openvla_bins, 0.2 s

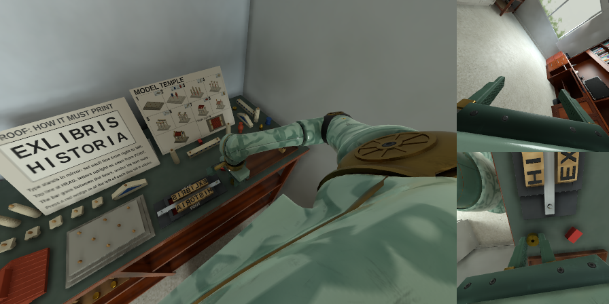R 21 117 616, 1 63 78, -62 -60 50, 24. L -239 770 348, 29 88 -39, -66 -11 -75, 110. Base. Head -38 51. Camera 1381, 0 -63 -78

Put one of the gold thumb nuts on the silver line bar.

127 119 117 128 112 109 1 128 128 128 128 128 128 255 128 128 128 128 128
